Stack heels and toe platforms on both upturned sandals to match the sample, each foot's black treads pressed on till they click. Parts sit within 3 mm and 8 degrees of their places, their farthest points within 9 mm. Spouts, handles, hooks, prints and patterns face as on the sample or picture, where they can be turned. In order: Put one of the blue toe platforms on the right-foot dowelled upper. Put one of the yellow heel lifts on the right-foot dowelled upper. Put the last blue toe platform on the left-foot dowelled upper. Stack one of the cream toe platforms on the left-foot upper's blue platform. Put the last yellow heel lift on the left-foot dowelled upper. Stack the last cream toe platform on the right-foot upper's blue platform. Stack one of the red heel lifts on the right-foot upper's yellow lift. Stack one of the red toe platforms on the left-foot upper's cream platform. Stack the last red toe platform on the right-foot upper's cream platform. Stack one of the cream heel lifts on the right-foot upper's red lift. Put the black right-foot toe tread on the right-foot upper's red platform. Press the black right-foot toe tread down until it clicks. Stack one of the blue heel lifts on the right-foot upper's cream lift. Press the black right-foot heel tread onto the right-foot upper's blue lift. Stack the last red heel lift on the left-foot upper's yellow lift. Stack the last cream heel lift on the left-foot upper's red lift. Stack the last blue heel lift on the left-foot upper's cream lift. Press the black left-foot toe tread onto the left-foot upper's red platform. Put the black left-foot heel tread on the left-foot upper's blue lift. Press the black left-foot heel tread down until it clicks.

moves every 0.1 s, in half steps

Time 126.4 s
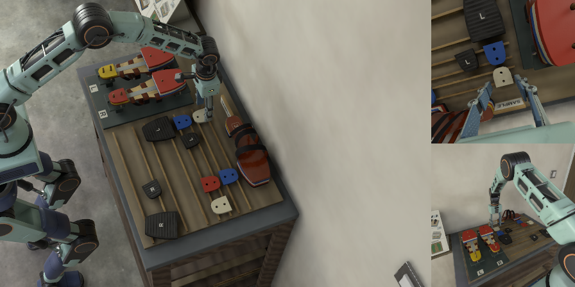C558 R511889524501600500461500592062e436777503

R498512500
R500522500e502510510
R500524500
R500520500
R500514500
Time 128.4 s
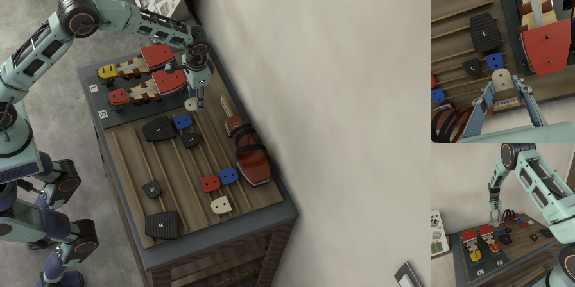C558 R502877525502600501461500592048e427765502

R410444505
R393468506
R386488507
R386494507
R386496507
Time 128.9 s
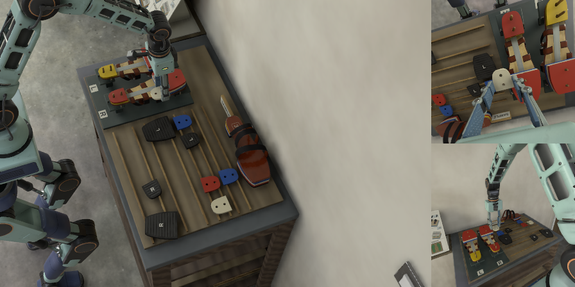C558 R473868526502600500461500592048e406747498

R386498507
R390502506
R395506505498502502500
R422506505
R452506504
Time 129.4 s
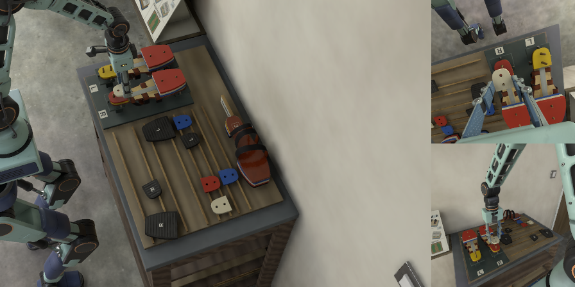C558 R445869528501600500462501593048e390739492

R478504502
R492502499
hold
hold
R502506500
